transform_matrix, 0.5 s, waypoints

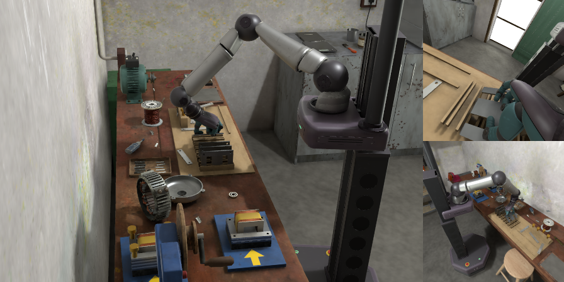R 480 -177 69, 5 -26 -97, -98 -20 0, 21, tips 17 21 107, 18 70 108, 6 44 66, -10 42 59, -21 40 54. Base. Camera 387 1650 994, 4 -89 -46, -100 -5 2
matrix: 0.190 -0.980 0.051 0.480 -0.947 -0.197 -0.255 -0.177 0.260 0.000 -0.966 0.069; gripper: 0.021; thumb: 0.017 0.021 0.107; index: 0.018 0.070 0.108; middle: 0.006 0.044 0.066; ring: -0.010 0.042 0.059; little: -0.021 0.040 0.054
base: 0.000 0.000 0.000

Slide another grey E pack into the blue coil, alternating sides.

matrix: 0.189 -0.981 0.049 0.469 -0.947 -0.195 -0.256 -0.139 0.261 0.003 -0.965 0.150; gripper: 0.006; thumb: 0.019 0.040 0.099; index: 0.020 0.052 0.100; middle: 0.006 0.045 0.064; ring: -0.010 0.042 0.058; little: -0.021 0.041 0.053
